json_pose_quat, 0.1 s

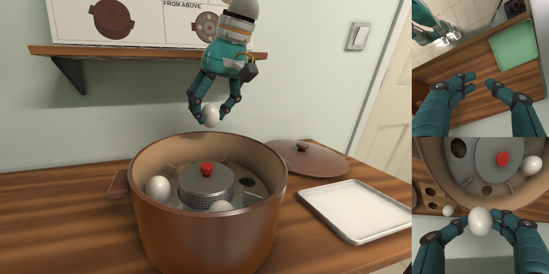R 540 -118 187, 30 16 -94, -25 96 9, 35, tips 0 -28 145, 12 25 147, -12 24 147. L 389 323 208, 0 -1 -100, 47 88 -1, 16, tips 0 17 146, 12 -16 147, -12 -16 146. Base. Head -14 22. Camera 198 -22 275, 90 -23 -37, -24 -97 0
{"right": {"position": [0.540, -0.118, 0.187], "rotation": [0.163, -0.118, 0.977, 0.064], "gripper": 0.035, "thumb": [0.000, -0.028, 0.145], "index": [0.012, 0.025, 0.147], "middle": [-0.012, 0.024, 0.147]}, "left": {"position": [0.389, 0.323, 0.208], "rotation": [0.002, 0.241, 0.971, -0.004], "gripper": 0.016, "thumb": [0.000, 0.017, 0.146], "index": [0.012, -0.016, 0.147], "middle": [-0.012, -0.016, 0.146]}, "base": [0.000, 0.000, 0.000], "head": [-0.246, 0.383]}

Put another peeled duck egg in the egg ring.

{"right": {"position": [0.535, -0.090, 0.171], "rotation": [0.162, -0.118, 0.977, 0.066], "gripper": 0.020, "thumb": [0.000, -0.021, 0.144], "index": [0.012, 0.021, 0.146], "middle": [-0.012, 0.018, 0.146]}, "left": {"position": [0.389, 0.322, 0.208], "middle": [-0.012, -0.015, 0.146]}, "head": [-0.244, 0.383]}
